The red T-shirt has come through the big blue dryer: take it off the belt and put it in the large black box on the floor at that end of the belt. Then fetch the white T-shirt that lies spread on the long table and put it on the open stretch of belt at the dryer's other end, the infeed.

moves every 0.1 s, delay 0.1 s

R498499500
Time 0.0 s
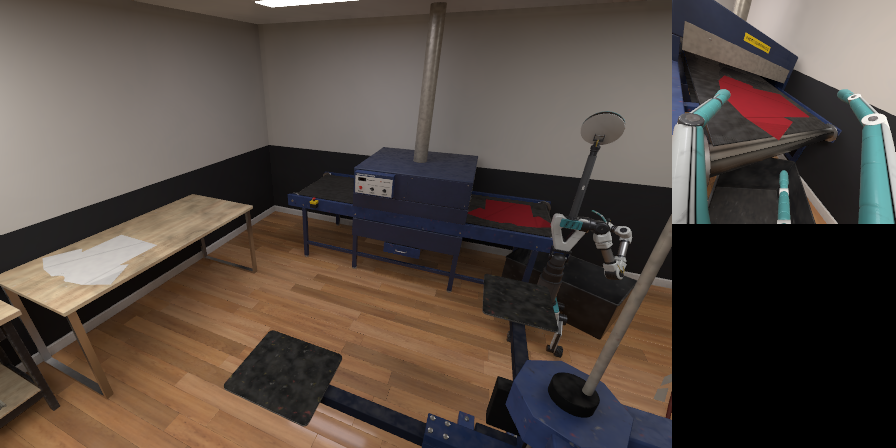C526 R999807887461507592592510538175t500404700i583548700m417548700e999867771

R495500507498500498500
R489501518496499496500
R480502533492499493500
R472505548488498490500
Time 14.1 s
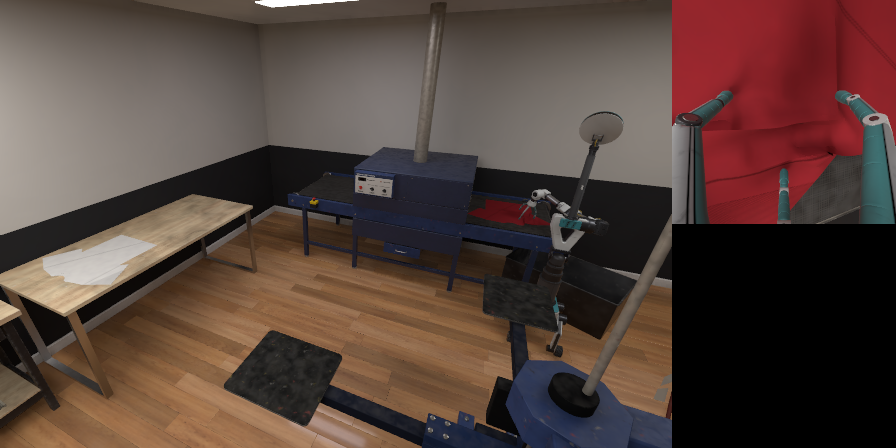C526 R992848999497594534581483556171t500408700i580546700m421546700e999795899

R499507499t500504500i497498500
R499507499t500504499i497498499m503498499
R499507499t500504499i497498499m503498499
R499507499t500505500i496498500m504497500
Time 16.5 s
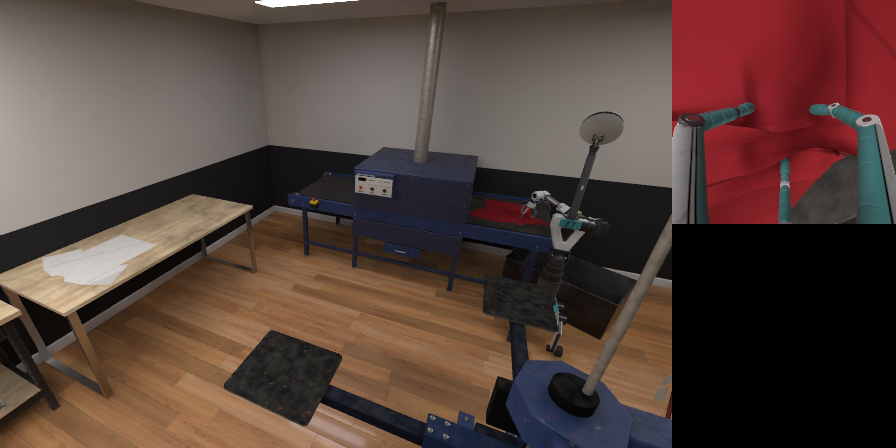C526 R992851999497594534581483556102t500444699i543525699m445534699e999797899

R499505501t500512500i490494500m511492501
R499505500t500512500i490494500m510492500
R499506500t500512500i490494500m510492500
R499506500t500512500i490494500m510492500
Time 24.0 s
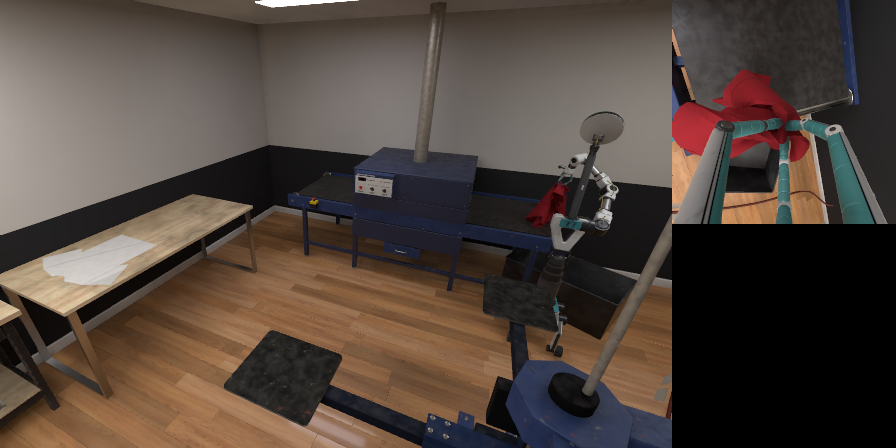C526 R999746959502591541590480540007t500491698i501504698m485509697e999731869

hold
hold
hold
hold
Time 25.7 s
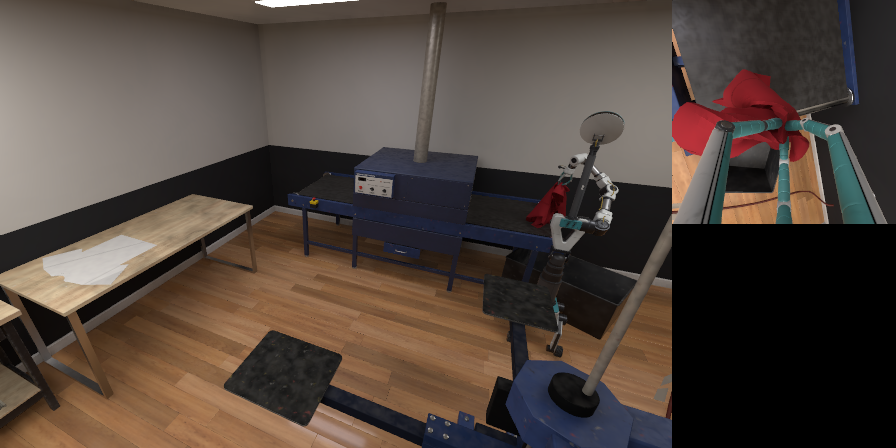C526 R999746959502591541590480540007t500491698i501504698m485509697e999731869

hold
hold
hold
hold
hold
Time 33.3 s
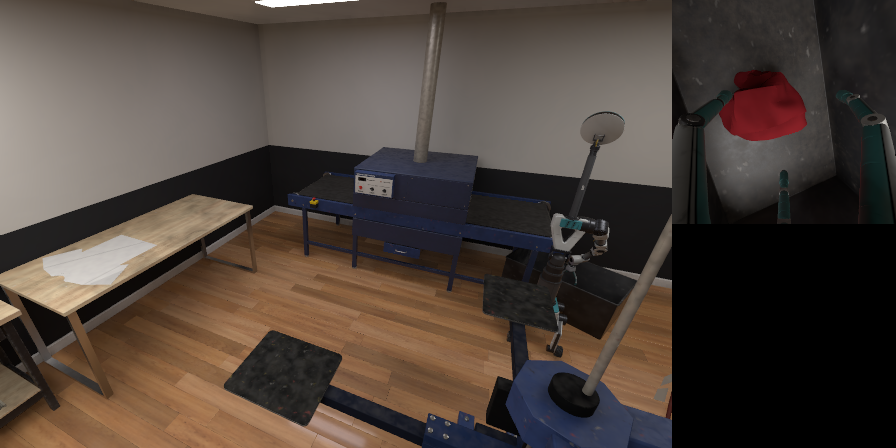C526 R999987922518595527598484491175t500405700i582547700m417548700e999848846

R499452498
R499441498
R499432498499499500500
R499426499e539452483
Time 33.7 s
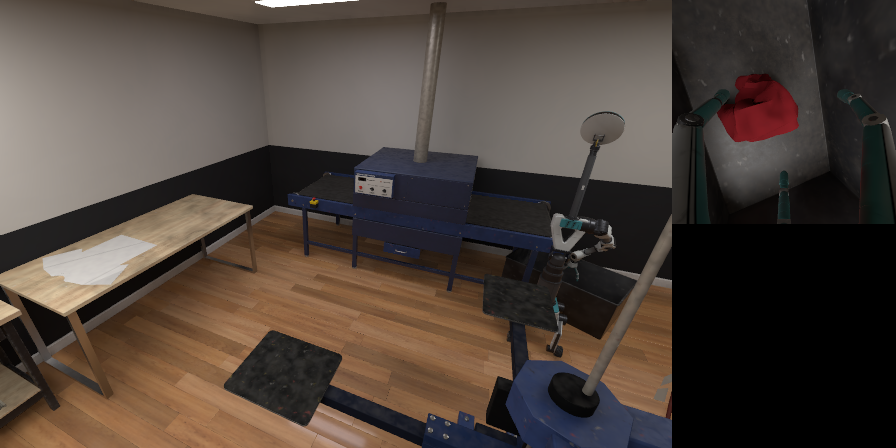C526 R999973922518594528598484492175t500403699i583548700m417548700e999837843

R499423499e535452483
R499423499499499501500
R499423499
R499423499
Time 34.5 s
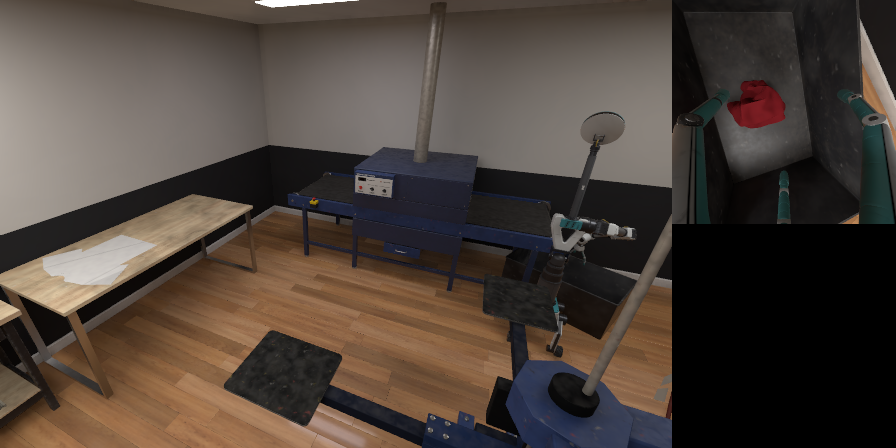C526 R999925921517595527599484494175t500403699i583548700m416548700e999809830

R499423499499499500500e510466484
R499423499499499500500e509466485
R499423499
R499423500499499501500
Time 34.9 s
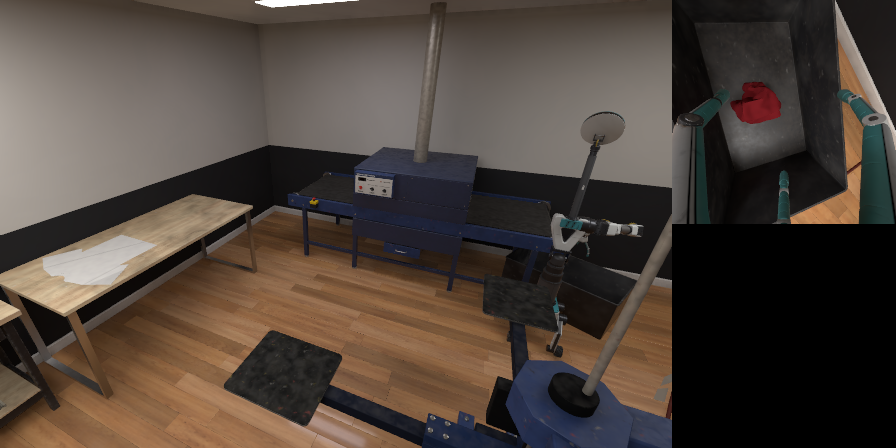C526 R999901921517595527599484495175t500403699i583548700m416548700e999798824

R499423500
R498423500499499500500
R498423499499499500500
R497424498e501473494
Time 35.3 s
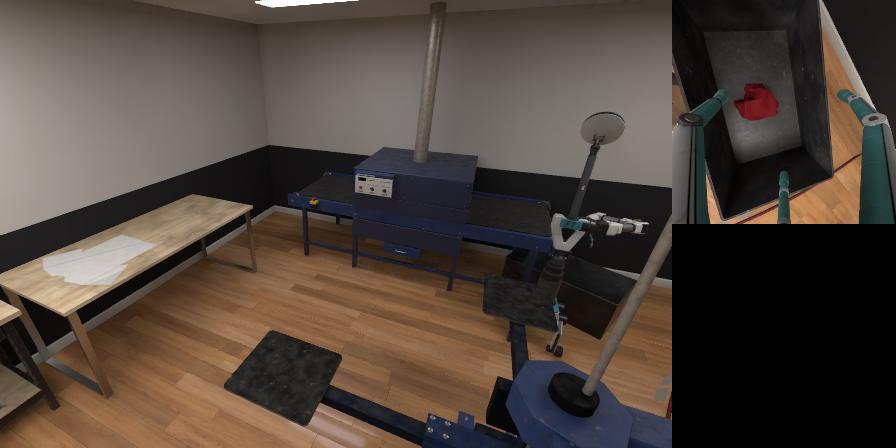C526 R999876921516595527599485496175t500403699i583548700m416548700e999789820

R496424497499499500500
R493424495
R491424493499499500500
R487425490
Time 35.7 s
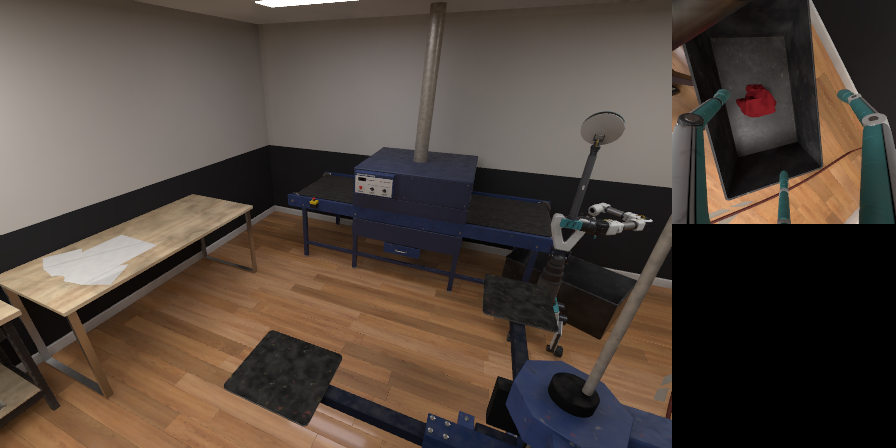C526 R999855921516595527599485497175t500403699i583548700m416548700e999780818

R483426487500499500500
R478428483500499500500e498476496
R474431480499499500500e498476496
R469434476499499500500e497475497
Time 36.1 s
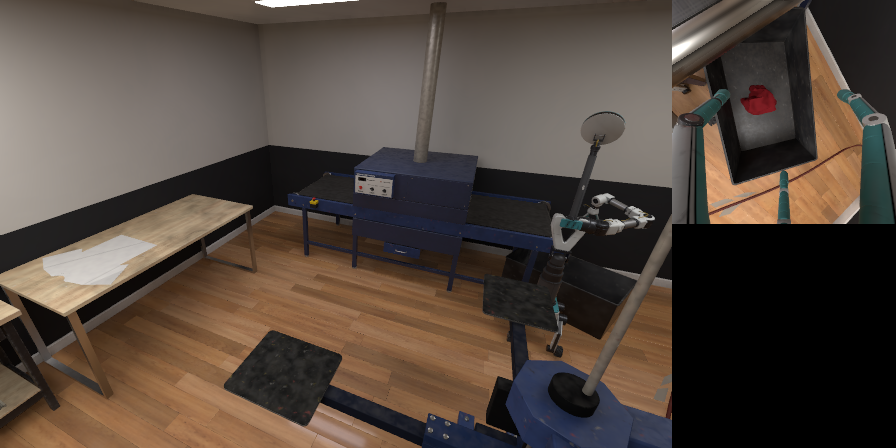C526 R999829917515595527599485498175t500403699i583548700m416548700e999772817

R465437473499499500500e497477498
R462440470499499500500e496477497
R461443470499499500500e496478499
R465450473e495478500
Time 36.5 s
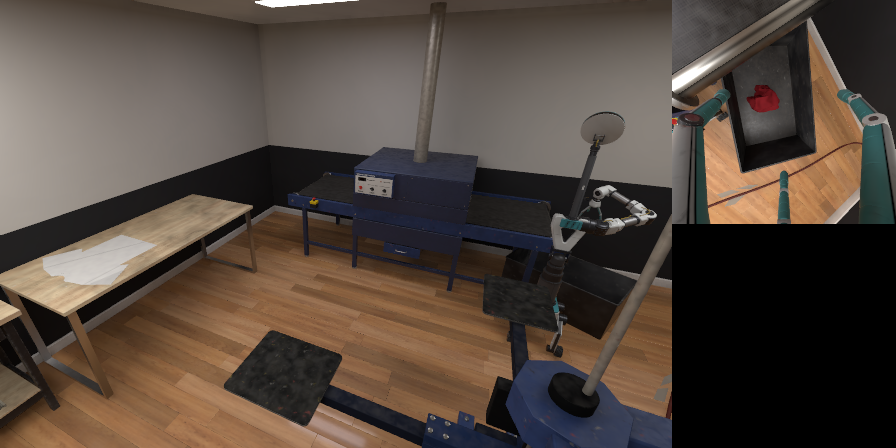C526 R999810910515595527599485499175t500403699i583548700m416548700e999764816

R471460478
R481474486
hold
R496495498
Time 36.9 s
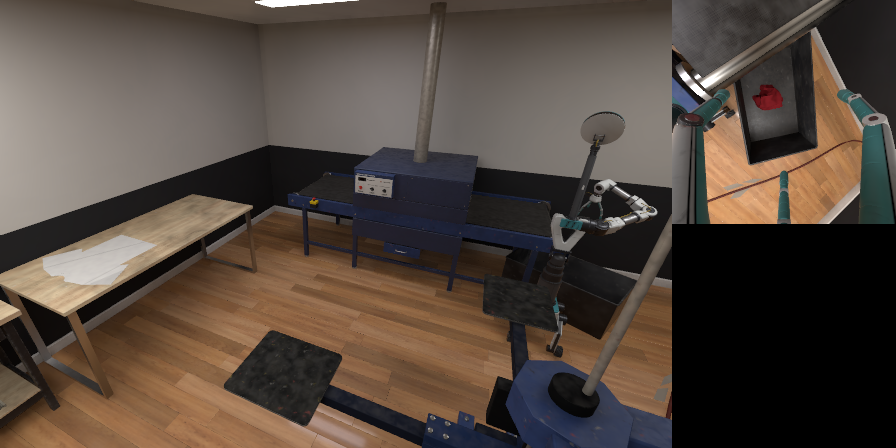C526 R999794901515595527599485500175t500403699i583548700m416548700e999757817

hold
hold
B500501500
B499504500
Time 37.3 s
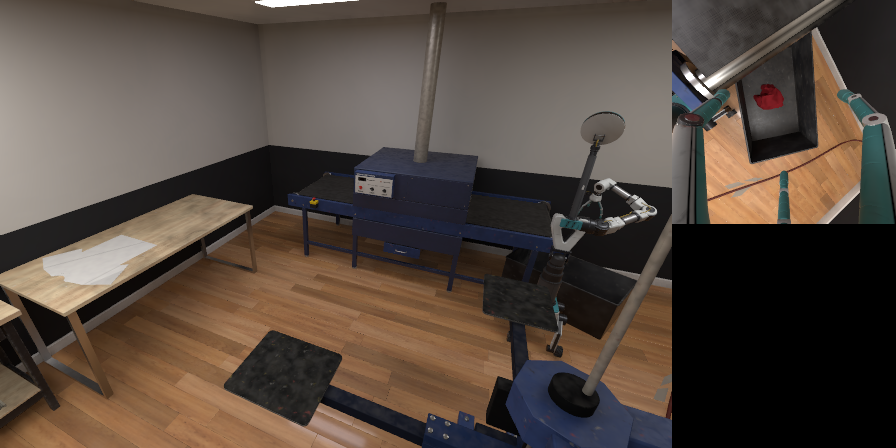C526 R999793901515595526599485500175t500403699i583548700m416548700e999757817

B497508501
B494512502
R496498500 B492516503
B491521503
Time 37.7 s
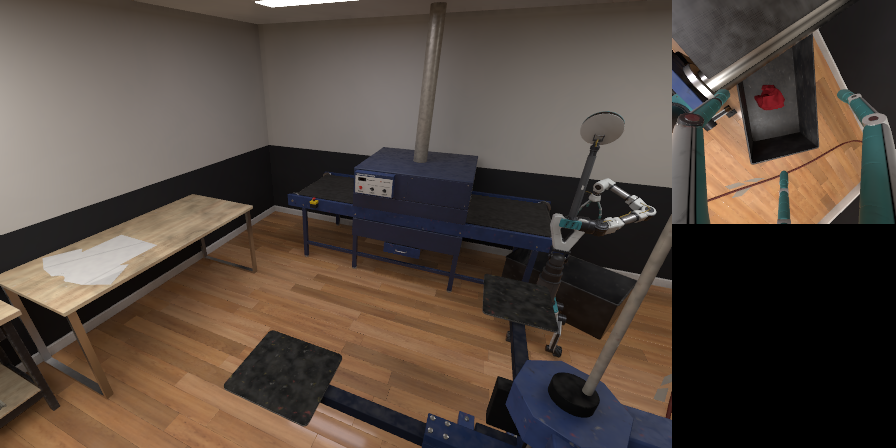C526 R999793901514595526599485500175t500403699i583548700m416548700e999756818

B490525503
B488528503
B486532504
B484536505
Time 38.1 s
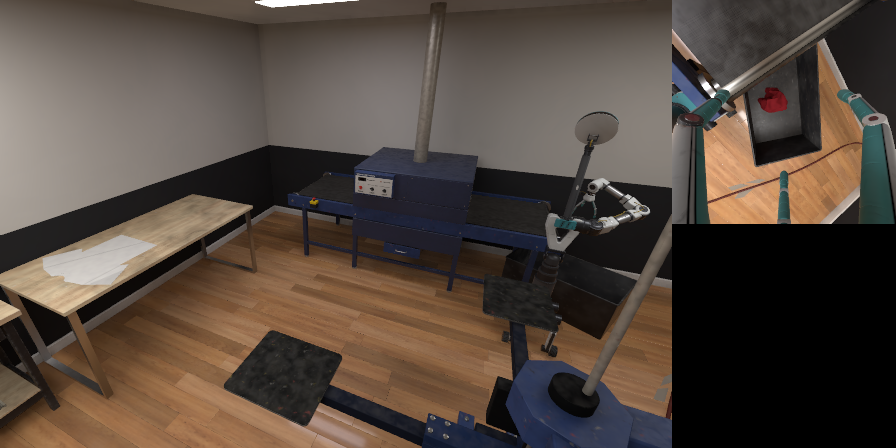C526 R999793903514595526599485501175t500403699i583548700m416548700e999756820

B482540506
B481543506
B479547506
B478550507
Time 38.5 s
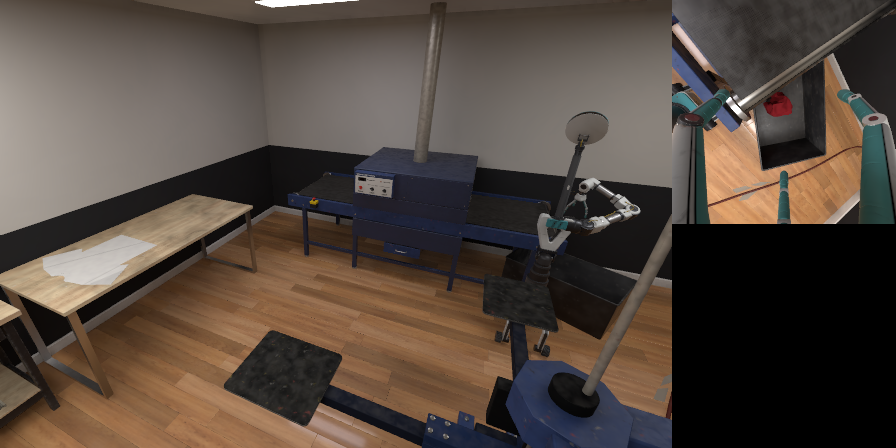C526 R999793904514595526599485503175t500403699i583548700m416548700e999756823

B477553507
B476555508
B474558508
B473561508
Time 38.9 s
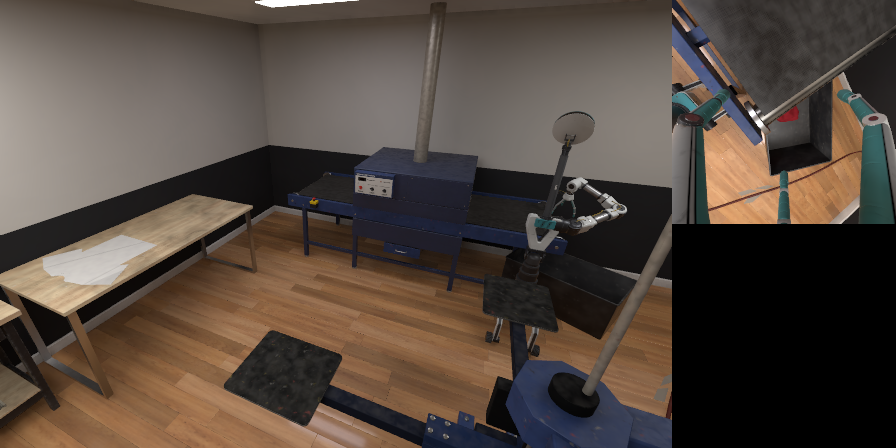C526 R999793907513595527599485505175t500403699i583548700m416548700e999756826

B472563508
B471565509
B470567509
B470568509
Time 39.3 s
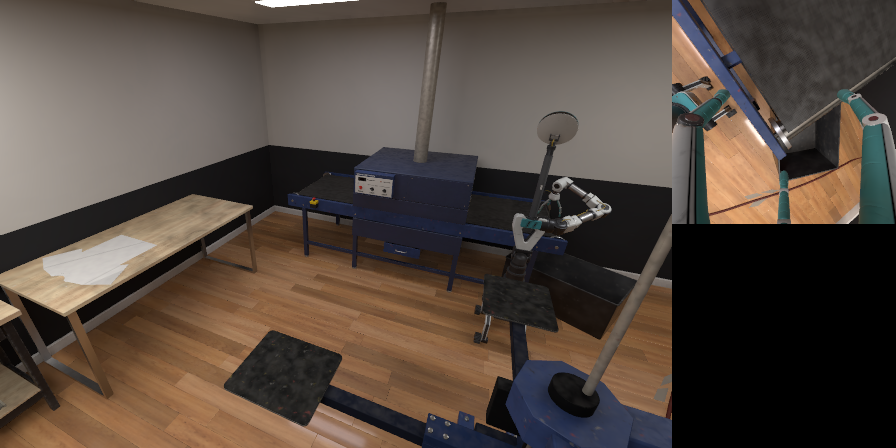C526 R981793908513595527599485507175t500403699i583548700m416548700e999756829

B469570510
B468571510
B468572510
B468572510
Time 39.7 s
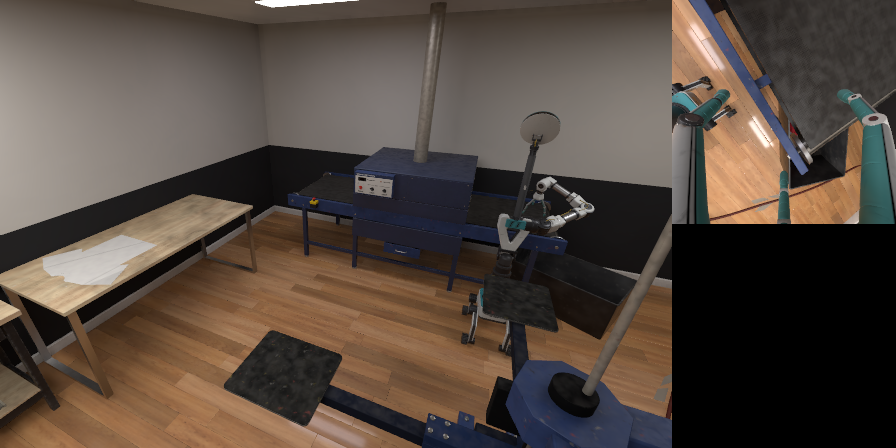C526 R943793910512595527598485510175t500403699i583548700m416548700e991756832

B468573510
B468573510
B468573510
B468572510
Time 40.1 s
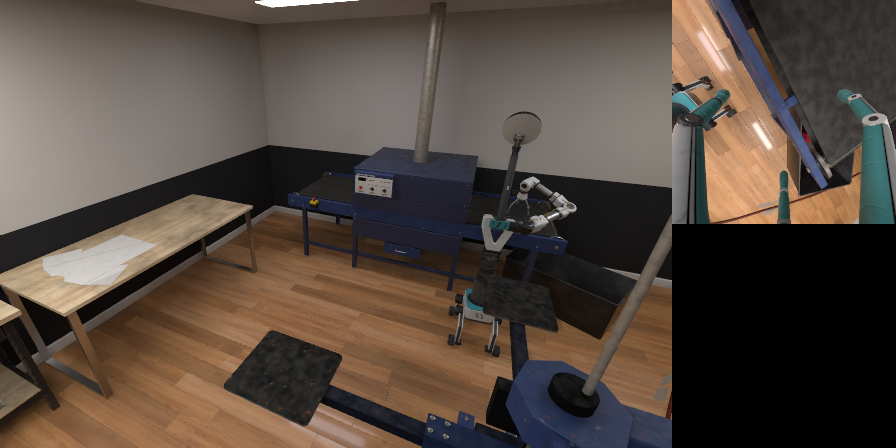C526 R908793911511595528598485513175t500403699i583548700m416548700e957757833

B468571509
B468571509
B469570510
B470568510
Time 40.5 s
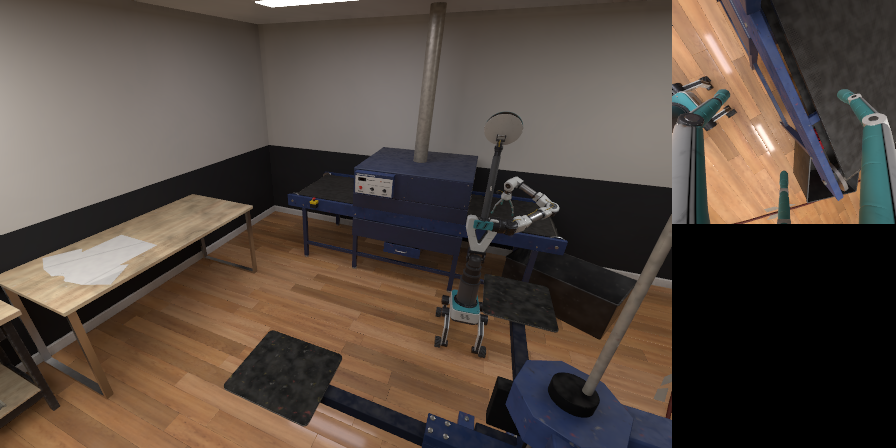C526 R872793910510595528598485516175t500403699i583548700m416548700e924757834

B470567509
B471565508
B472563508
B473560509
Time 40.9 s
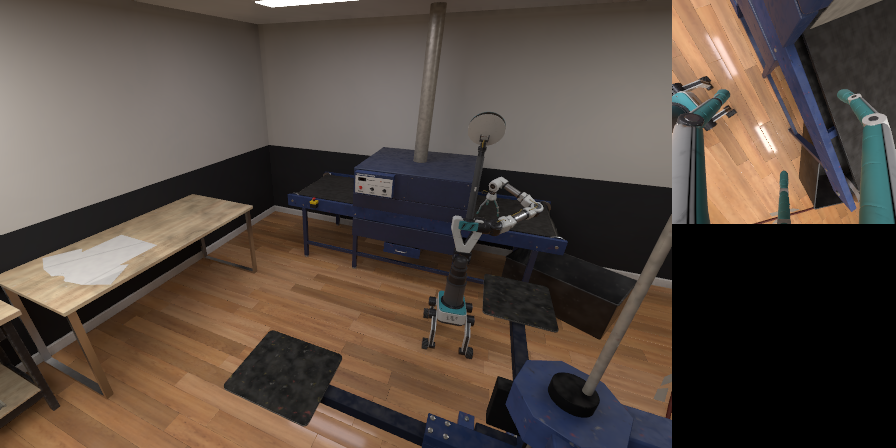C526 R839793909510595528597485518175t500403699i583548700m416548700e893757834

B474558508
B476556508
B477553507
B478550507
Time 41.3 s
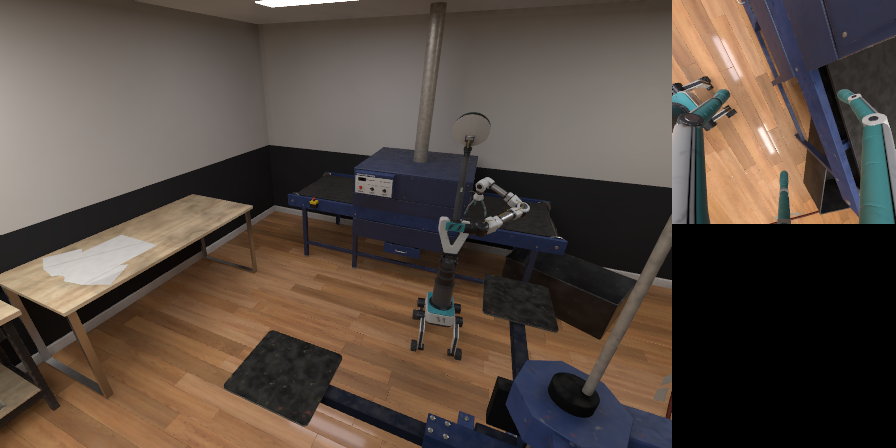C526 R811793907509595528597485520175t500403699i583548700m416548700e866757833

B479547506
B481543506
B482540505
B484536505
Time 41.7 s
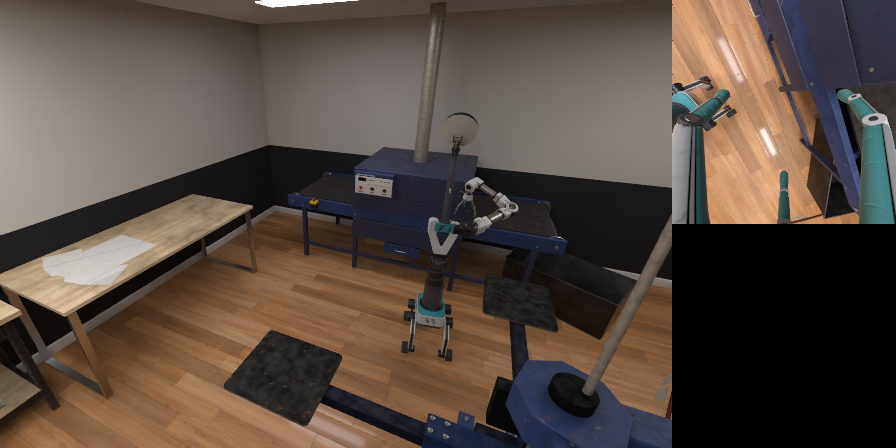C526 R787793905509595529596485522175t500403699i583548700m416548700e845757832

B486532505
B488528504
B489525503
B491521503
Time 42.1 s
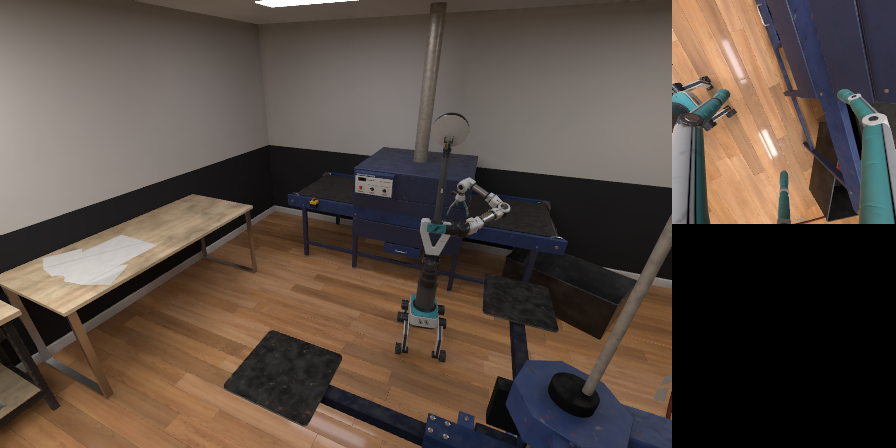C526 R771793903508595529596485524175t500403699i583548700m416548700e829757831

B493516502
B495512502
B497508501
hold
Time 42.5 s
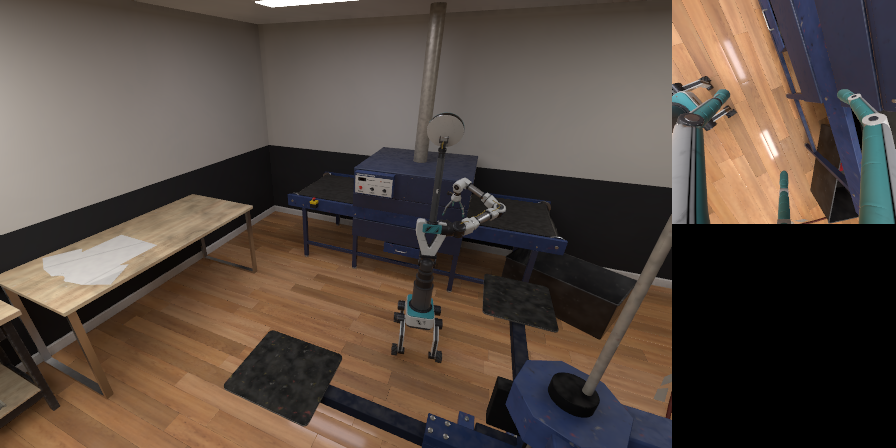C526 R762793902508595529596485524175t500403699i583548700m416548700e821757830

B500503501
B500506502
B500511504
B501517506
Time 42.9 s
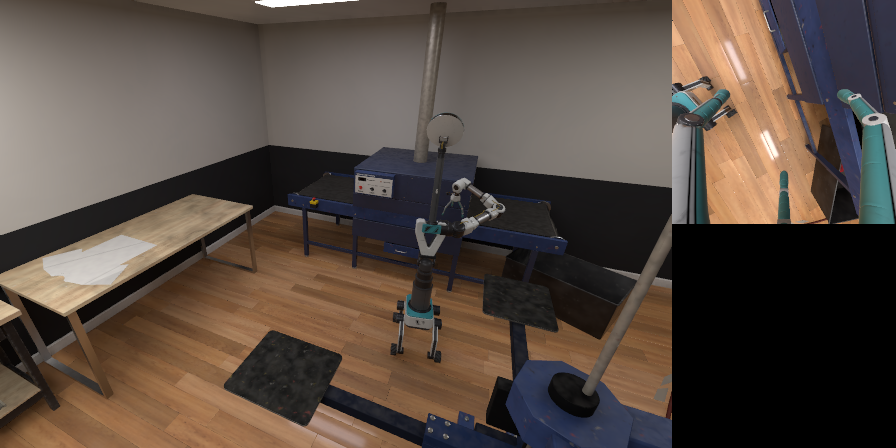C526 R761793902507595529596485524175t500403699i583548700m416548700e819757831

B502523508
B502529510
B502533512
B502538514
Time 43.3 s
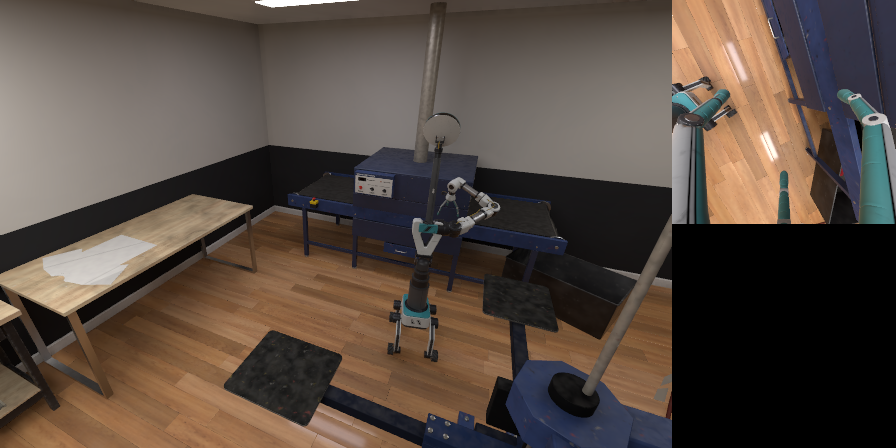C526 R752793906507595529595485526175t500403699i583548700m416548700e809756838

B503542516
B503547517
B503551518
B503555520
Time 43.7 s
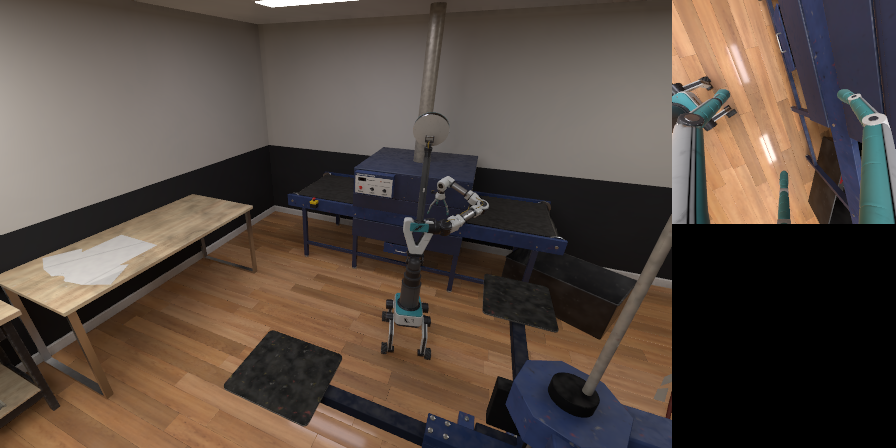C526 R728793914506595529594485531175t500403699i583548700m416548700e790756848

B504559522
B504563523
B504566524
B504569525
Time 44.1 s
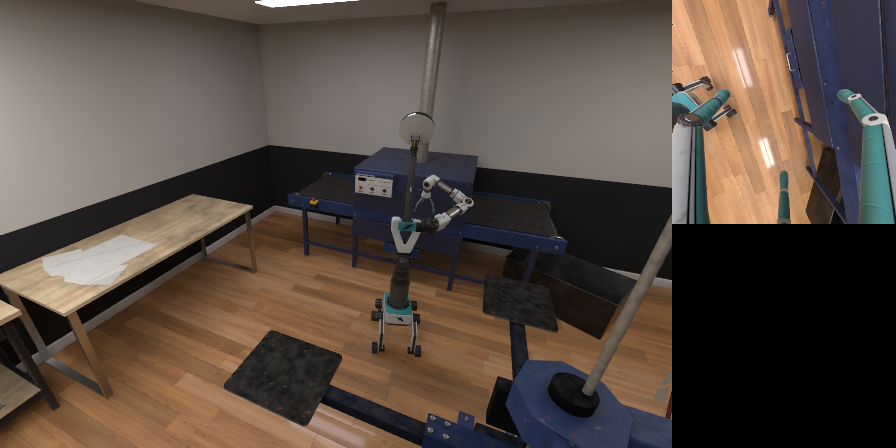C526 R697793923504595530592485536175t500403699i583548700m416548700e764756860

B504571526
B504573527
B504575528
B504577528
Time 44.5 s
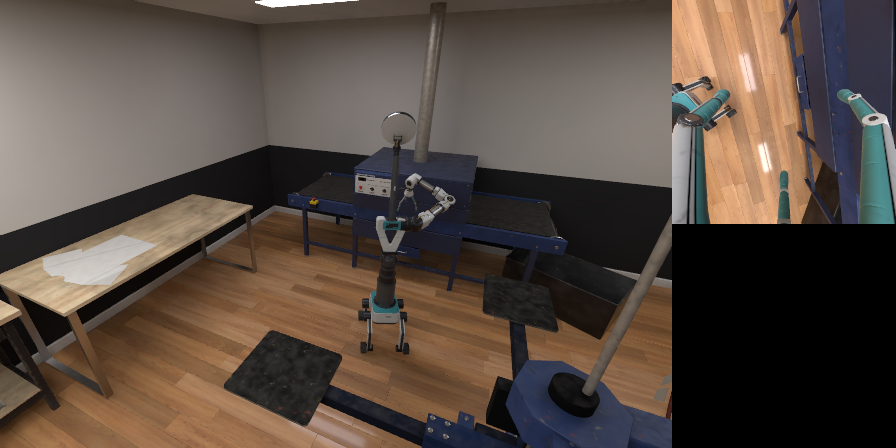C526 R659793931502595530589485543175t500403699i583548700m416548700e730756873

B504578528
B504579528
B504579529
B504578529
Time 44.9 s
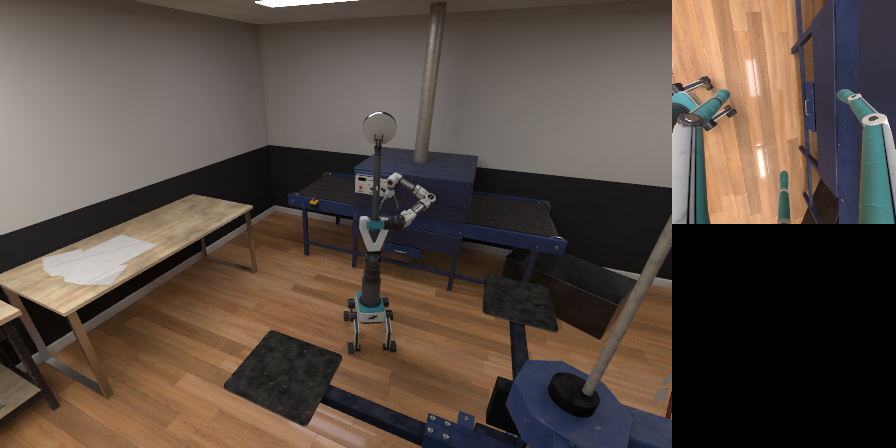C526 R616793936499595530585485550175t500403699i583548700m416548700e692756885

B504577528
B504577528
B503576528
B503575527
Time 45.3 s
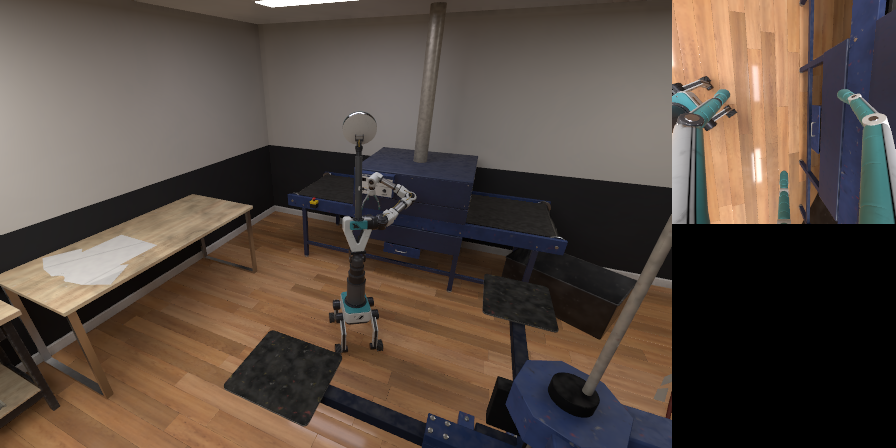C526 R574793938497595530581485557175t500403699i583548700m416548700e654757893

B504572526
B504570525
B504567525
B503564524
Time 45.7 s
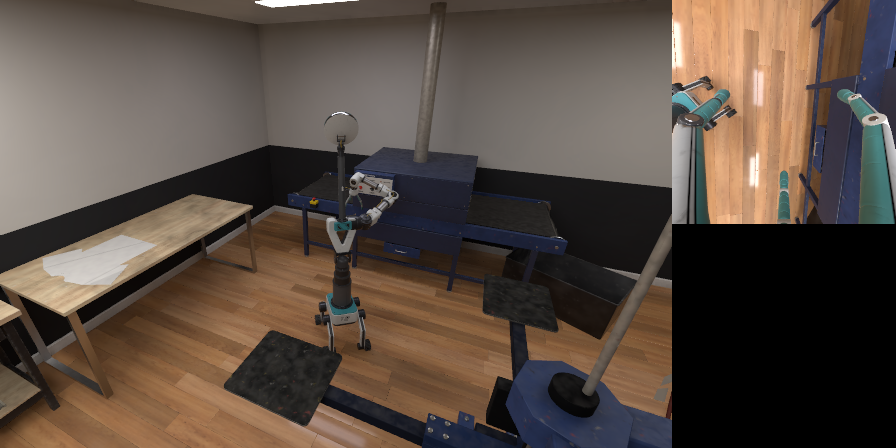C526 R533793937495595529576485563175t500403699i583548700m416548700e617757898

B503560522
B503557521
B504553519
B503549518
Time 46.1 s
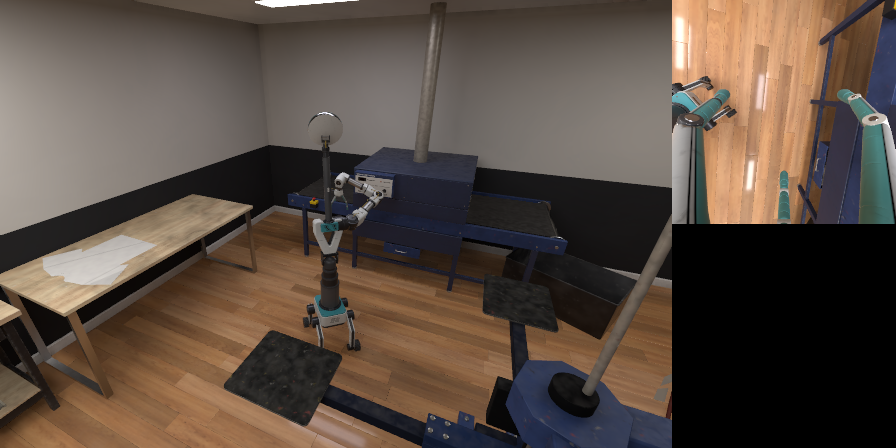C526 R499793933493595529572485568175t500403699i583548700m416548700e586757899

B503545516
B502540515
B502535513
B502530511
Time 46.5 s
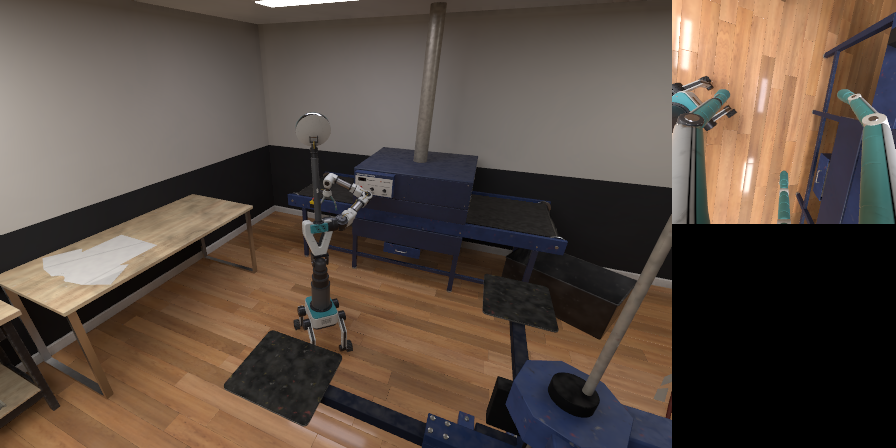C526 R474793929492595529568485571175t500403699i583548700m416548700e562757900

B502525509
B502519507
B501514505
B501508503
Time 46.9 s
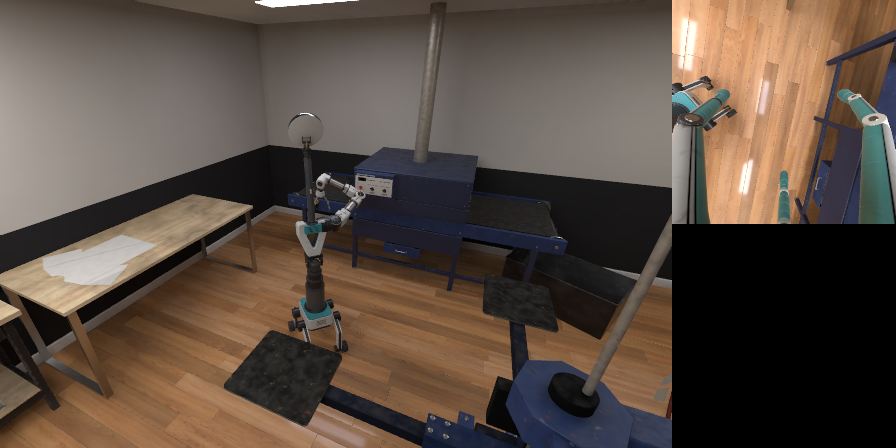C526 R460793926491595528566485573175t500403699i583548700m416548700e549757899

hold
B502502502
B504506504
B507510506
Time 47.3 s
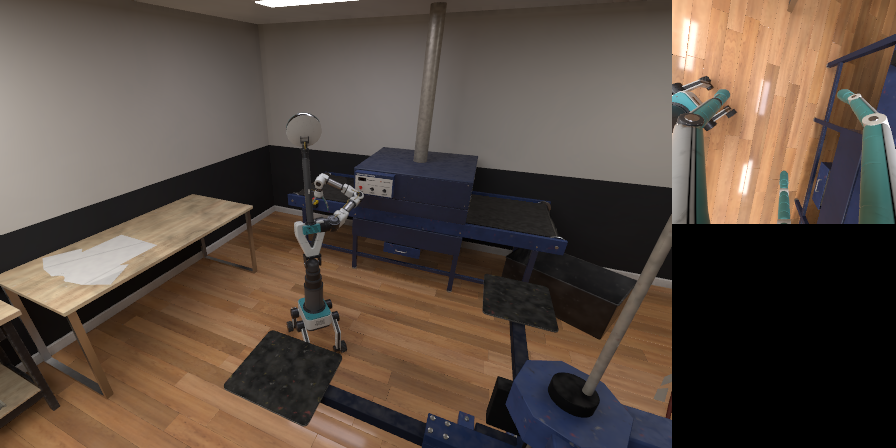C526 R458793926490595528566485574175t500403699i583548700m416548700e546757899

B510515509
B514519512
B517523514
B519526517
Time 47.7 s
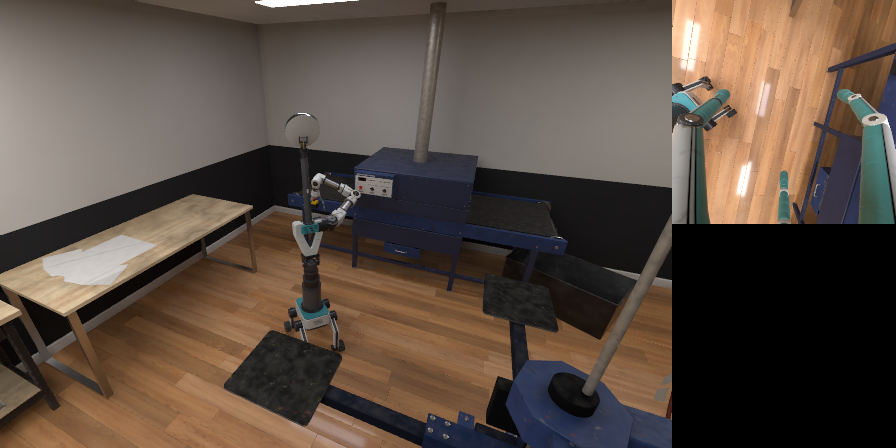C526 R448793928489595528564485575175t500403699i583548700m416548700e535756904

B522529520
B525533522
B527537524
B529540526
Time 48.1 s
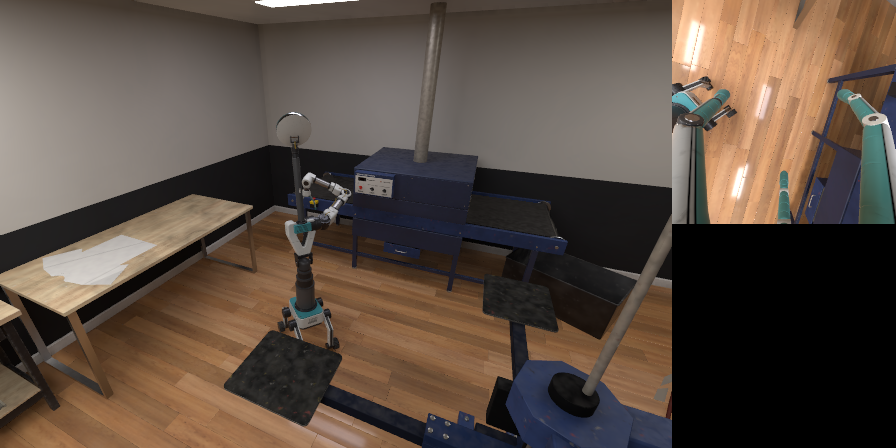C526 R429793930488595528561485578175t500403699i583548700m416548700e515756912

B532543528
B534547530
B536550533
B537552534
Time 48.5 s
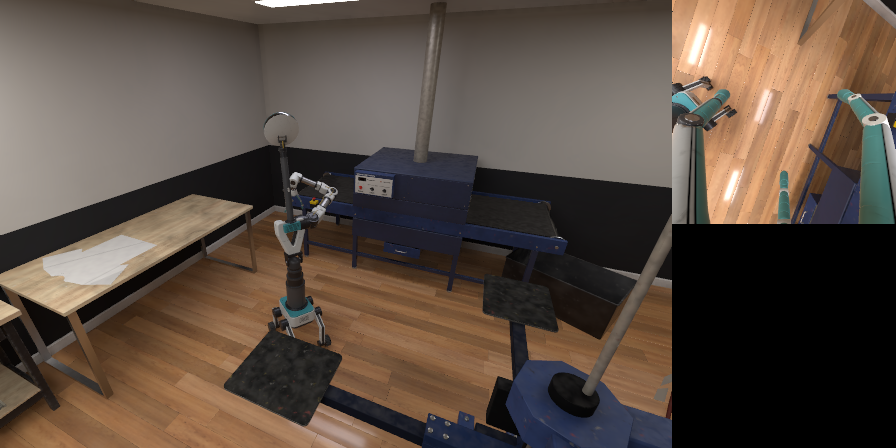C526 R393793933486595526553485583175t500403699i583548700m416548700e483756921

B539554535
B540557537
B542559538
B543561539
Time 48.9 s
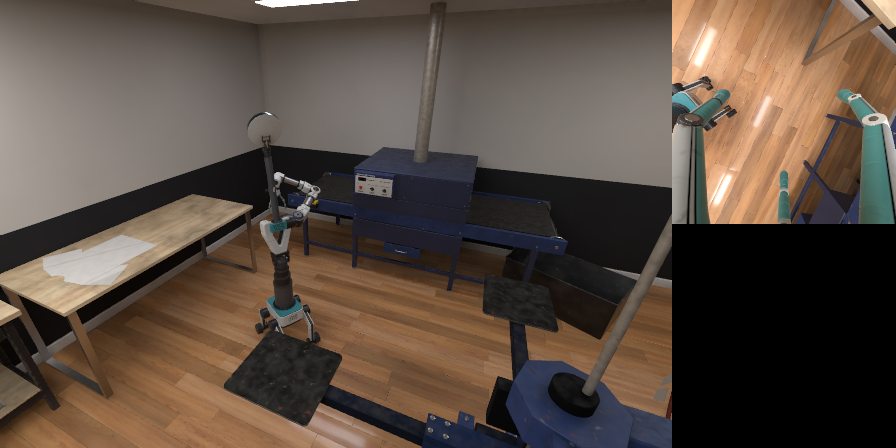C526 R352793933483595525545485588175t500403699i583548700m416548700e443756930

B544562540
B544563541
B545563541
B546564542
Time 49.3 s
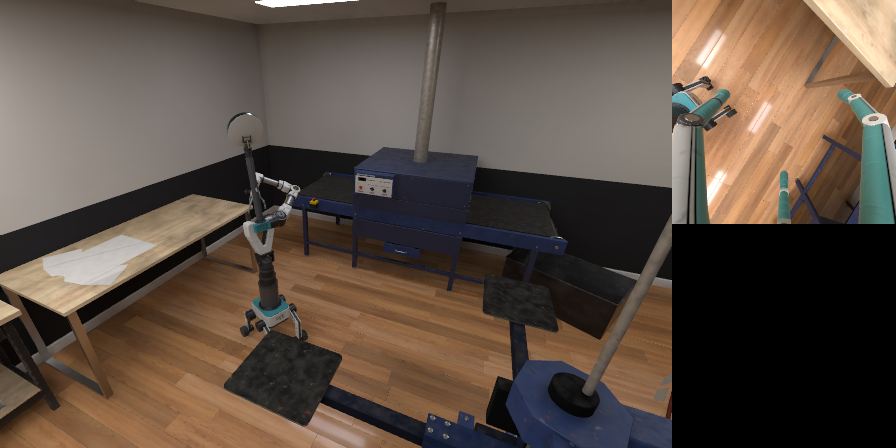C526 R311793928481595523536485592175t500403699i583548700m416548700e397756934

B546565542
B545565542
B545564542
B545564541
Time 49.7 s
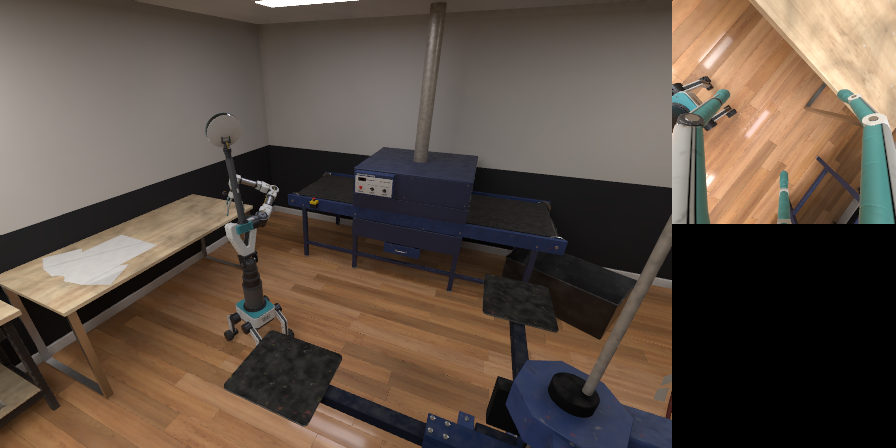C526 R258793915478596520523485596175t500403699i583548700m416548700e348756934

B545563541
B544562540
B543560539
B542559538
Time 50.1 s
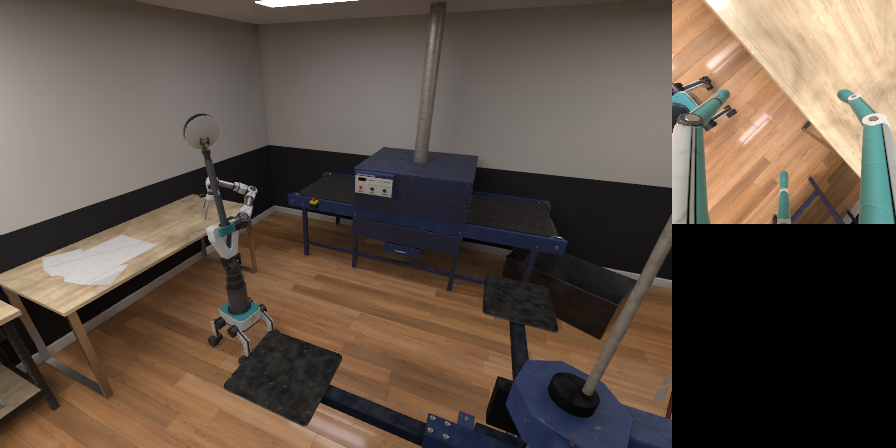C526 R213793898476595518511485598175t500403699i583548700m416548700e300756927

B540557537
B539555536
B537552534
B536550532
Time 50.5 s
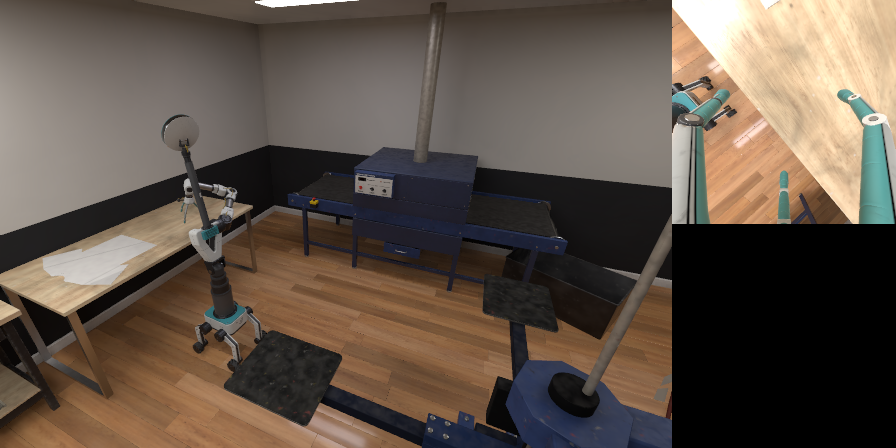C526 R179793880475596515502485599175t500403699i583548700m416548700e258757916

B534547531
B532544529
B529541527
B527537524
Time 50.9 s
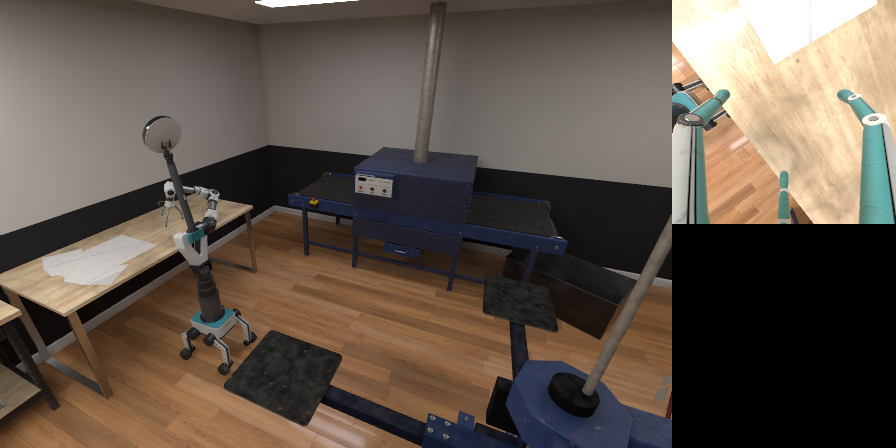C526 R144793858473595513492485598175t500403699i583548700m416548700e224757904

B525534522
B523530520
B520527518
B517522515
